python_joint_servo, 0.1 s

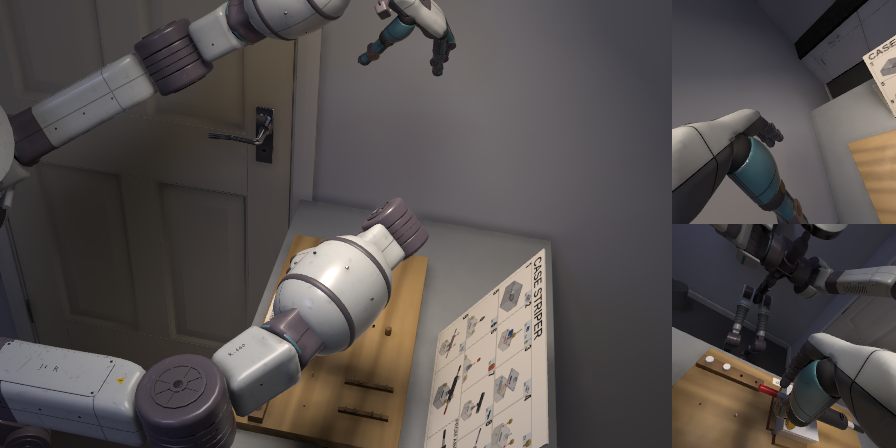R joints 134 31 -91 75 136 -104 -99, 739 -99 141, -4 4 -100, -87 49 6, 9, tips 22 37 153, 24 79 155, 9 55 90. L joints 150 12 -67 37 53 -105 9, 940 195 477, -16 34 -93, -99 -4 16, 119, tips 21 14 152, 30 -130 154, 6 -130 154. Torso joints 292. Base. Camera 548 -1090 1157, 17 76 -63, 98 -17 6
right.servo_j([2.338, 0.541, -1.580, 1.312, 2.374, -1.818, -1.736])
right.gripper.move(0.009)
right.move_thumb(0.022, 0.037, 0.153)
right.move_index(0.024, 0.079, 0.155)
right.move_middle(0.009, 0.055, 0.090)
left.servo_j([2.612, 0.201, -1.163, 0.647, 0.920, -1.837, 0.157])
left.gripper.move(0.119)
left.move_thumb(0.021, 0.014, 0.152)
left.move_index(0.030, -0.130, 0.154)
left.move_middle(0.006, -0.130, 0.154)
torso.move(0.292)
base.move(0.000, 0.000, 0.000)

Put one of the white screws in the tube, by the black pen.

right.servo_j([2.365, 0.541, -1.576, 1.329, 2.350, -1.820, -1.704])
right.move_thumb(0.022, 0.038, 0.153)
right.move_middle(0.009, 0.055, 0.092)
left.servo_j([2.612, 0.202, -1.162, 0.649, 0.920, -1.837, 0.158])
left.move_thumb(0.021, 0.013, 0.152)
